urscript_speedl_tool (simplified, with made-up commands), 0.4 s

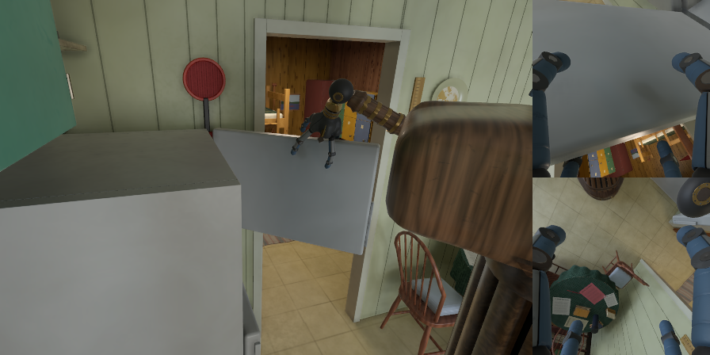R 890 57 859, -11 99 8, -11 -10 99, 195, tips 0 -110 179, 109 0 179, 0 109 179, -109 0 179. L 209 290 1161, -16 82 55, -89 12 -44, 184, tips 0 102 179, 103 0 179, 0 -102 179, -102 0 179. Camera 1917, 1 35 94, 100 -2 0

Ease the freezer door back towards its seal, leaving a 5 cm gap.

right: speedl(in_tool([0.000, 0.000, 0.000, 0.00, 0.00, 0.00]), a=5)
right: rq_move(0)
right: set_thumb([0.000, 0.000, 0.000])
right: set_index([0.000, 0.000, 0.000])
right: set_middle([0.000, 0.000, 0.000])
right: set_ring([0.000, 0.000, 0.000])
left: speedl(in_tool([0.076, 0.161, -0.118, -0.10, 0.00, 0.44]), a=5)
left: rq_move(14)
left: set_thumb([0.000, 0.000, 0.000])
left: set_index([0.000, 0.000, 0.000])
left: set_middle([0.000, 0.000, 0.000])
left: set_ring([0.000, 0.000, 0.000])
